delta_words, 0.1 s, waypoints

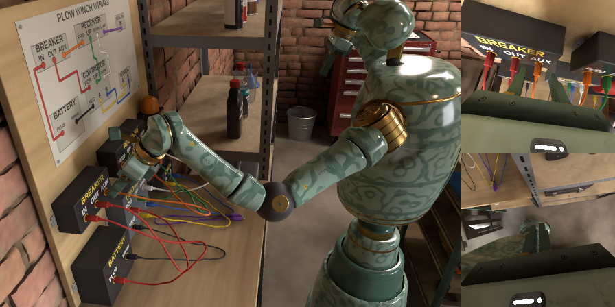R 310 376 1200, -34 94 2, 6 0 100, 6. L -275 513 735, -64 76 9, 15 0 99, 46. Base. Camera 794, 0 50 87, 100 0 0

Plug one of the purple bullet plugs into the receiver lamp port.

R right 0 tipaway 0 open 2 L right 19 up 12 away 1 tipaway 0 B500500500
